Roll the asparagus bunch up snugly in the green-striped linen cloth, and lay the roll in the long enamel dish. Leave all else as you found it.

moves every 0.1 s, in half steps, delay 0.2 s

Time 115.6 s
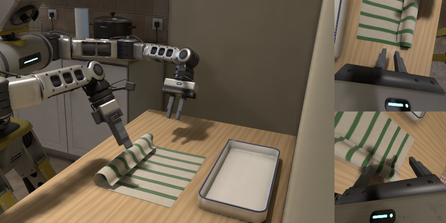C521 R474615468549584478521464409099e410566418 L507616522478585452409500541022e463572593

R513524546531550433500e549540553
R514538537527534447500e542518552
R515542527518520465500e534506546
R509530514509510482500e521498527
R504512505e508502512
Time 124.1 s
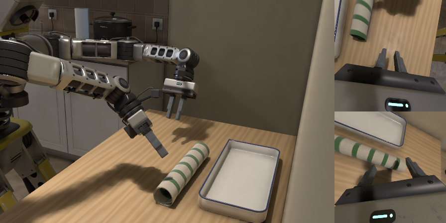C521 R498615454561572467508453412082e415549428 L507616522478585452409500541022e463573593

R389508463476450550500e430504447
R397506466482456542500e431514451
R436502479491472524500
R476502491497490509500
hold
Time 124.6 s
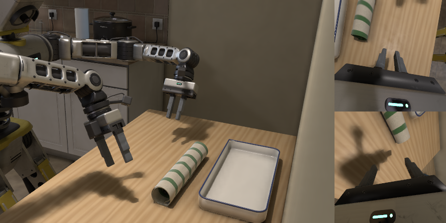C521 R470617445539587471565451442077e398548414 L507616522478585452409500541022e463573593

hold
hold
hold
hold
hold
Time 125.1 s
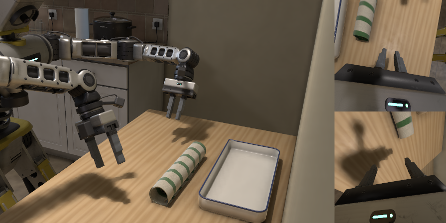C521 R467617444537588471570453446077e395548413 L507616522478585452409500541022e463573593

B505500507
B517500522
L503502501 B531501541
R507502502 L505504503 B542502554
B546503559
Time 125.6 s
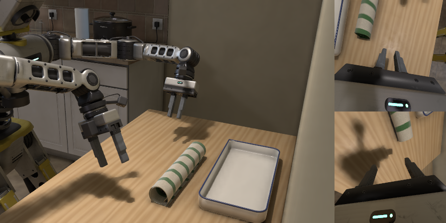C521 R471617446538588472571453448077e401548413 L510615525480585451408500538022e464573595

R501500502 L501500502 B543502555
B534501544
B520500526
L497498497
R495498497
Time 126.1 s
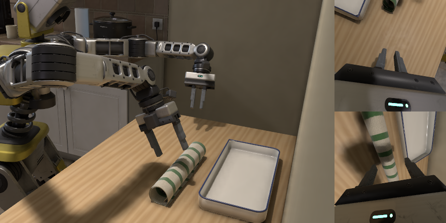C521 R509618466542588480580453462077e446548420 L531616551489585448402500519022e471573611

hold
hold
hold
L500500500
hold
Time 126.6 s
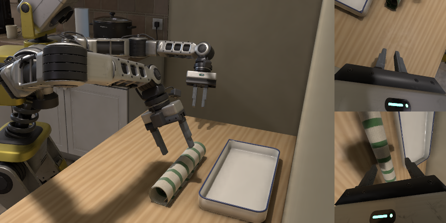C521 R511617467543588481580453464077e449548421 L532616553490585448402500518022e472573611

hold
R497540505
R497578509500498500500
R506580504
R516554497e515540501
R513530494e508532498
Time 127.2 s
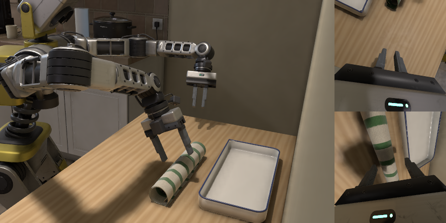C521 R511626468543588481581453464077e451551422 L532616553490585448402500518022e472573611

R507516496
hold
R500502500
R500500500500500500460
R500500500500500500460
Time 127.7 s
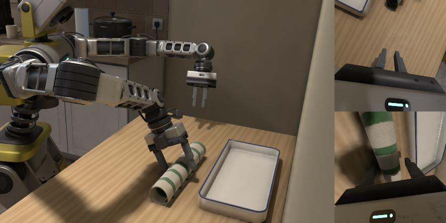C521 R513634468543588481581453464077e454557422 L532616553490585448402500518022e472573611

R500500500500500500460
R500500500500500500490
R500500500500500500490
R500500500500500500490
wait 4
R500464500
R502430499
R513408500
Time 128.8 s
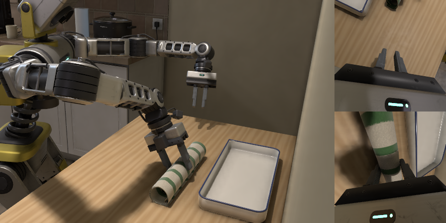C521 R513634468543588481581453464051e454557422 L532616553490585448402500518022e472573611

R529410499
R562438497500498500500e511474522
R589470494
R603490492
R604496491500498500500
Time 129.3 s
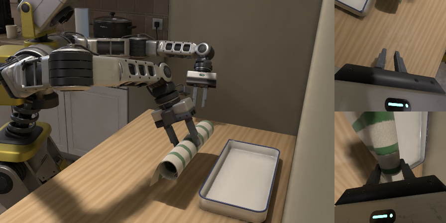C521 R520615467543588481581453465051e452550423 L532616553490585448402500518022e472573611

R604498491
R603498492499498498500
R601498492
R596500492499498498500
R580500495
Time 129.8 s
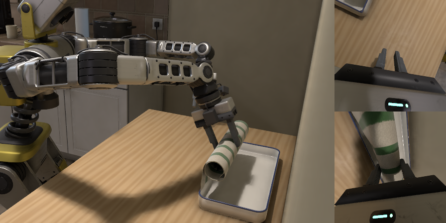C521 R548613465542589482582454466051e464554437 L532616553490585448402500518022e472573611

R561498495499498498500
R535498497
hold
R502500499499500498500
hold
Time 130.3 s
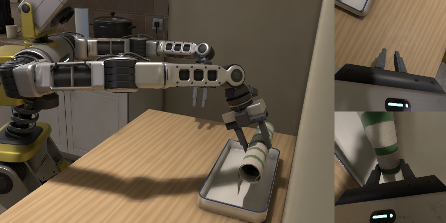C521 R566613464543589482582454467051e473561454 L532616553490585448402500518022e472573611

hold
R500498500
hold
hold
hold
